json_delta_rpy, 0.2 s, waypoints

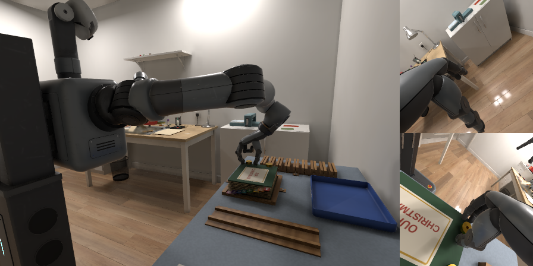R 495 -410 69, 0 0 -100, -8 100 1, 35, tips 17 20 124, 26 70 125, 6 73 125, -13 41 65. L 599 154 232, 0 0 -100, -100 0 0, 96, tips 17 13 122, 29 -106 123, 6 -107 125, -18 -107 121. Base. Camera -297 -659 348, 84 51 -19, 51 -86 -3

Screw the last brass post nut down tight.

{"right": {"position": {"x": 1.2, "y": 0.0, "z": 0.8}, "rotation": {"roll": 0.0, "pitch": 0.0, "yaw": -0.5}, "grip": 0.35, "thumb": {"thumb_x": 0.0, "thumb_y": 1.0, "thumb_z": 0.0}, "index": {"index_x": 0.4, "index_y": -0.1, "index_z": 0.0}, "middle": {"middle_x": 0.0, "middle_y": -3.0, "middle_z": 0.0}, "ring": {"ring_x": -0.1, "ring_y": 0.0, "ring_z": 1.4}}, "left": {"position": {"x": 0.2, "y": -0.3, "z": -0.1}}, "base": {"forward": -0.1, "left": 0.0, "turn_left": 0.0}}
